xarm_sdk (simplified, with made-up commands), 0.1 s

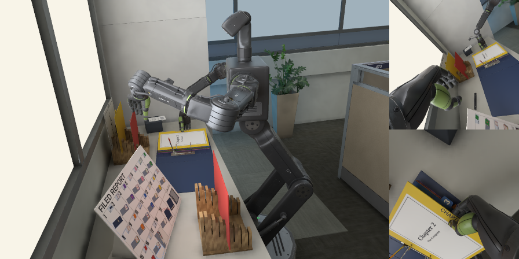R 377 -358 48, -6 84 -55, 13 -54 -83, 0, tips 15 39 123, 21 52 125, 4 52 124, -13 51 122, -28 54 110. L 442 272 392, 9 -23 -97, -34 91 -25, 29, tips 15 -25 124, 21 -69 125, 4 -69 125, -12 -70 122, -27 -72 109. Base. Camera 163 1379 775, 7 -92 -38, -100 -5 -7
right.set_servo_cartesian([376.5, -357.8, 47.7, -123.3, -4.6, 6.9])
right.set_gripper_position(0)
right.move_thumb(14.6, 39.2, 123.2)
right.move_index(21.0, 51.8, 124.5)
right.move_middle(3.6, 51.6, 124.0)
right.move_ring(-13.2, 50.9, 122.4)
right.move_little(-27.8, 54.3, 110.0)
left.set_servo_cartesian([441.9, 272.4, 391.7, -165.6, 0.2, -159.7])
left.set_gripper_position(259)
left.move_thumb(14.8, -24.7, 124.5)
left.move_index(21.0, -69.0, 125.4)
left.move_middle(4.1, -69.1, 125.2)
left.move_ring(-12.4, -69.6, 121.7)
left.move_little(-27.3, -71.6, 109.3)
base.move(0.0, 0.0, 0.0)

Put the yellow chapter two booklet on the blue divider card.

right.set_servo_cartesian([374.4, -358.1, 47.6, -123.7, -4.0, 6.4])
right.move_thumb(14.6, 48.2, 120.2)
right.move_index(21.0, 45.8, 122.5)
right.move_middle(3.6, 49.6, 123.0)
right.move_ring(-13.2, 49.8, 122.4)
right.move_little(-26.8, 52.3, 110.0)
left.set_servo_cartesian([442.0, 272.5, 391.8, -165.5, 0.2, -159.7])
left.set_gripper_position(256)
left.move_thumb(14.8, -24.8, 124.5)
left.move_index(20.9, -68.1, 125.6)
left.move_middle(4.1, -69.4, 125.2)
left.move_ring(-12.4, -70.3, 121.7)
left.move_little(-27.2, -71.4, 109.3)
base.move(0.1, -0.1, 0.0)
